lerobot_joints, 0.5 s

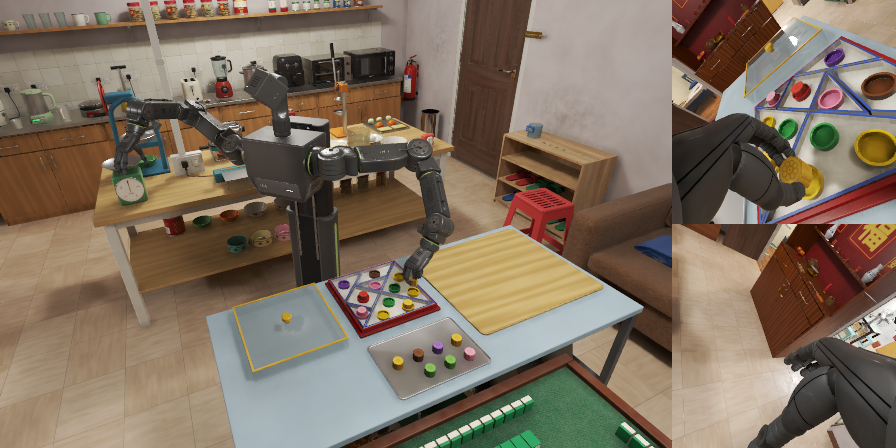R joints 52 117 -29 118 109 -69 13, 358 -439 400, 0 0 -100, 100 0 0, 81, tips 13 -10 103, 18 89 104, 3 90 105, -11 90 102, -24 88 86. L joints 85 130 -116 101 130 -47 -84, 179 553 72, 0 1 -100, -87 49 0, 25, tips 13 -19 104, 20 -56 106, 5 -56 105, -8 -35 50, -18 -34 45. Torso joints 732. Base. Camera 1255 842 934, -76 -40 -50, -45 89 -4
{"right_j1.pos": 52.4, "right_j2.pos": 117.2, "right_j3.pos": -29.0, "right_j4.pos": 117.6, "right_j5.pos": 109.3, "right_j6.pos": -68.6, "right_j7.pos": 13.3, "right_grip.pos": 100, "right_thumb_x.pos": 12.5, "right_thumb_y.pos": -10.4, "right_thumb_z.pos": 103.3, "right_index_x.pos": 17.8, "right_index_y.pos": 89.0, "right_index_z.pos": 104.3, "right_middle_x.pos": 3.3, "right_middle_y.pos": 89.6, "right_middle_z.pos": 105.3, "right_ring_x.pos": -10.6, "right_ring_y.pos": 89.9, "right_ring_z.pos": 102.2, "right_little_x.pos": -23.7, "right_little_y.pos": 87.8, "right_little_z.pos": 85.8, "left_j1.pos": 85.5, "left_j2.pos": 130.0, "left_j3.pos": -115.9, "left_j4.pos": 101.3, "left_j5.pos": 129.9, "left_j6.pos": -47.4, "left_j7.pos": -84.0, "left_grip.pos": 31, "left_thumb_x.pos": 12.9, "left_thumb_y.pos": -18.5, "left_thumb_z.pos": 104.4, "left_index_x.pos": 20.4, "left_index_y.pos": -56.0, "left_index_z.pos": 105.7, "left_middle_x.pos": 5.3, "left_middle_y.pos": -55.7, "left_middle_z.pos": 104.7, "left_ring_x.pos": -8.0, "left_ring_y.pos": -34.8, "left_ring_z.pos": 49.7, "left_little_x.pos": -17.9, "left_little_y.pos": -33.9, "left_little_z.pos": 45.0, "t1.pos": 732.3, "forward.pos": 0.0, "left.pos": 0.0, "turn_left.pos": 0.0}

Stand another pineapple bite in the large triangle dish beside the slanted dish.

{"right_j1.pos": 52.4, "right_j2.pos": 117.1, "right_j3.pos": -28.9, "right_j4.pos": 117.6, "right_j5.pos": 109.3, "right_j6.pos": -68.6, "right_j7.pos": 13.4, "right_grip.pos": 100, "right_thumb_x.pos": 12.5, "right_thumb_y.pos": -10.3, "right_thumb_z.pos": 103.3, "right_index_x.pos": 17.8, "right_index_y.pos": 89.0, "right_index_z.pos": 104.3, "right_middle_x.pos": 3.3, "right_middle_y.pos": 89.6, "right_middle_z.pos": 105.3, "right_ring_x.pos": -10.6, "right_ring_y.pos": 89.9, "right_ring_z.pos": 102.2, "right_little_x.pos": -23.7, "right_little_y.pos": 87.8, "right_little_z.pos": 85.8, "left_j1.pos": 84.6, "left_j2.pos": 138.7, "left_j3.pos": -119.9, "left_j4.pos": 111.2, "left_j5.pos": 126.4, "left_j6.pos": -51.9, "left_j7.pos": -96.0, "left_grip.pos": 13, "left_thumb_x.pos": 13.9, "left_thumb_y.pos": -25.4, "left_thumb_z.pos": 103.3, "left_index_x.pos": 19.7, "left_index_y.pos": -51.4, "left_index_z.pos": 104.7, "left_middle_x.pos": 5.1, "left_middle_y.pos": -54.3, "left_middle_z.pos": 104.2, "left_ring_x.pos": -8.1, "left_ring_y.pos": -34.9, "left_ring_z.pos": 49.9, "left_little_x.pos": -17.3, "left_little_y.pos": -34.2, "left_little_z.pos": 45.6, "t1.pos": 732.3, "forward.pos": 0.1, "left.pos": -0.1, "turn_left.pos": 0.0}
